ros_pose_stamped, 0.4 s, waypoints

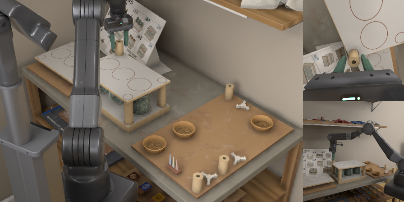R 687 258 196, 0 0 -100, -81 58 0, 47. Base. Camera -771 -671 1142, 72 38 -58, 47 -88 1
pose: {position: {x: 0.6873, y: 0.2583, z: 0.1965}, orientation: {x: 0.456, y: -0.890, z: 0.000, w: 0.001}}
gripper: {position: 0.0467}
base: {forward: 0.0000, left: 0.0000, turn_left: 0.000}

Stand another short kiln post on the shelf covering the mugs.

pose: {position: {x: 0.6952, y: 0.2230, z: 0.2371}, orientation: {x: 0.414, y: -0.910, z: 0.001, w: 0.002}}
gripper: {position: 0.0577}
base: {forward: 0.0001, left: 0.0001, turn_left: 0.000}
